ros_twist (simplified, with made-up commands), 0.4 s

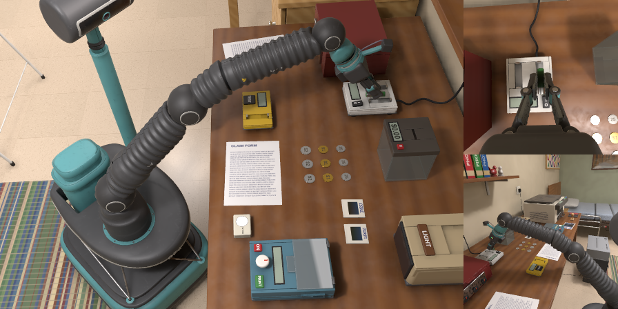R 535 596 74, 43 42 -80, 69 -72 0, 12. Camera 946 -276 971, -47 41 -78, 71 70 -7

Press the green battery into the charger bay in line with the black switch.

twist: {linear: {x: 0.020, y: 0.027, z: -0.015}, angular: {x: 0.00, y: 0.00, z: 0.02}}
gripper: {position: 0.000}
